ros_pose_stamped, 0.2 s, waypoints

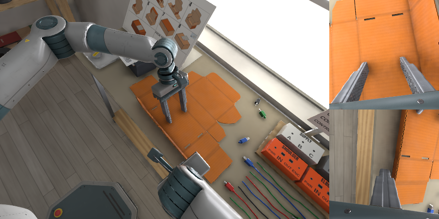R 528 -105 45, 35 9 -93, 94 -6 34, 0. L 658 55 19, -2 -43 -90, -100 5 0, 71. Base. Camera 389 -88 601, 37 29 -88, 74 -67 9
right_pose: {position: {x: 0.5276, y: -0.1052, z: 0.0450}, orientation: {x: 0.711, y: 0.679, z: 0.158, w: 0.090}}
right_gripper: {position: 0.0000}
left_pose: {position: {x: 0.6581, y: 0.0552, z: 0.0186}, orientation: {x: 0.673, y: -0.706, z: 0.153, w: 0.160}}
left_gripper: {position: 0.0708}
base: {forward: 0.0000, left: 0.0000, turn_left: 0.000}

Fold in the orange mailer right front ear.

right_pose: {position: {x: 0.5564, y: -0.1110, z: 0.0547}, orientation: {x: 0.711, y: 0.678, z: 0.167, w: 0.080}}
left_pose: {position: {x: 0.6575, y: 0.0548, z: 0.0090}, orientation: {x: 0.673, y: -0.707, z: 0.151, w: 0.157}}
left_gripper: {position: 0.0711}
base: {forward: -0.0001, left: 0.0001, turn_left: 0.000}
